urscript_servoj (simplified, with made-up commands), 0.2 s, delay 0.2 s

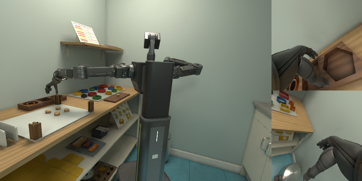R joints 145 84 -124 138 79 -77 54, 406 -286 226, 0 0 -100, 100 0 0, 81, tips 13 -10 103, 18 89 104, 3 90 105, -11 90 102, -24 88 86. L joints 102 102 -109 76 63 -53 44, 340 753 77, 0 2 -100, -49 -87 -2, 71, tips 13 3 104, 20 -81 105, 5 -81 105, -8 -34 55, -18 -33 49. Torso joints 729. Base. Camera -1004 483 406, 92 -33 -22, -32 -95 6
right: servoj([2.5256, 1.4664, -2.1726, 2.4015, 1.3727, -1.3507, 0.9479])
right: rq_move(0)
right: set_thumb([0.013, -0.010, 0.103])
right: set_index([0.018, 0.089, 0.104])
right: set_middle([0.003, 0.090, 0.105])
right: set_ring([-0.011, 0.090, 0.102])
right: set_little([-0.024, 0.088, 0.086])
left: servoj([1.7783, 1.7884, -1.8986, 1.3205, 1.0999, -0.9175, 0.7747])
left: rq_move(29)
left: set_thumb([0.013, 0.003, 0.104])
left: set_index([0.020, -0.081, 0.105])
left: set_middle([0.005, -0.081, 0.105])
left: set_ring([-0.008, -0.034, 0.055])
left: set_little([-0.018, -0.033, 0.049])
set_torso([0.729])
set_base([0.000, 0.000, 0.0000])

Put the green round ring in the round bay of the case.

right: servoj([2.5261, 1.4682, -2.1723, 2.4025, 1.3730, -1.3510, 0.9473])
left: servoj([1.7241, 1.5861, -1.8956, 1.4619, 1.0394, -0.9706, 0.9954])
set_base([0.000, 0.000, -0.0002])
